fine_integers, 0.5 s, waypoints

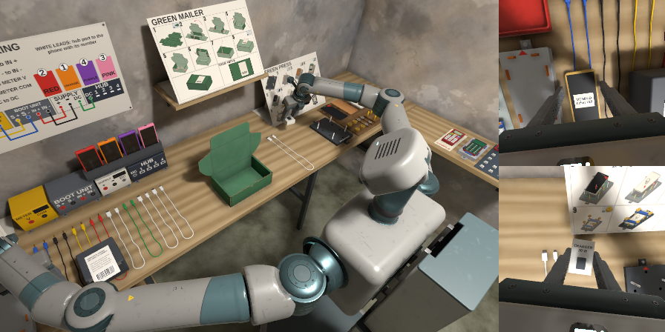R 762 -400 99, 37 -7 -93, -19 -98 0, 47. L 603 776 27, 8 1 -100, 5 -100 0, 81. Base. Camera -53 494 951, 55 -44 -71, -61 -79 2
76212,-40017,9928,30367,-2971,5897,4688,60269,77569,2661,-31318,-706,-1313,8061,0,0,0

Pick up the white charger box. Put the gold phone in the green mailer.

76189,-40005,9970,30364,-2970,5899,3700,56979,77511,1470,-31378,-704,-8,8061,6,0,0
